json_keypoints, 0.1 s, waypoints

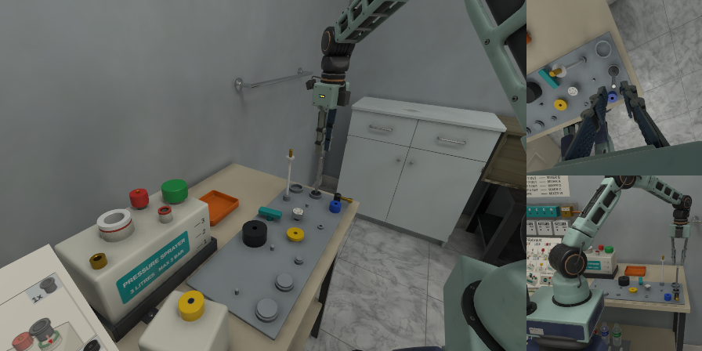R 432 -406 951, -1 -1 -100, -18 -98 1, 28. Base. Camera 224 315 1232, 44 -76 -47, -86 -51 3
{"arm": {"points": [433.0, -405.3, 1071.3, 436.3, -382.4, 951.1, 427.7, -429.4, 951.4]}, "base": [0.0, 0.0, 0.000]}

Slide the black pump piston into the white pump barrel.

{"arm": {"points": [432.6, -404.8, 1045.3, 436.5, -382.3, 925.2, 428.0, -428.5, 925.4]}, "base": [0.1, 0.4, 0.001]}
